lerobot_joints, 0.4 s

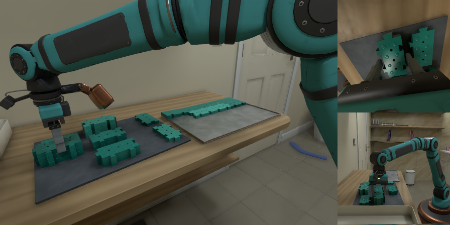R joints -37 26 77 0 77 126, 733 515 56, 0 0 -100, 100 2 0, 65. Camera 177 508 316, 77 -52 -36, -57 -82 -2
{"j1.pos": -37.5, "j2.pos": 25.5, "j3.pos": 76.7, "j4.pos": 0.0, "j5.pos": 77.4, "j6.pos": 126.4, "grip.pos": 59}

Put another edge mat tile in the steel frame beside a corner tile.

{"j1.pos": -37.4, "j2.pos": 25.6, "j3.pos": 76.6, "j4.pos": 0.0, "j5.pos": 77.5, "j6.pos": 126.5, "grip.pos": 42}
